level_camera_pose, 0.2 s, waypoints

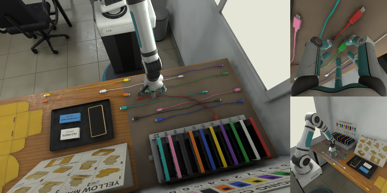R 36 757 362, 7 100 2, 7 -2 100, 53, tips 0 -33 147, 38 -11 146, 21 28 146, -21 28 147, -33 -11 147. Base. Camera 1599, -2 92 39, 100 2 0
R509689340507600502507498600053t500500500i500500500m500500500r500500500l500500500 B500500500

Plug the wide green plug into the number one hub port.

R509690341507600502507498600044t500505500i496500501m497496500r503496500l505502500
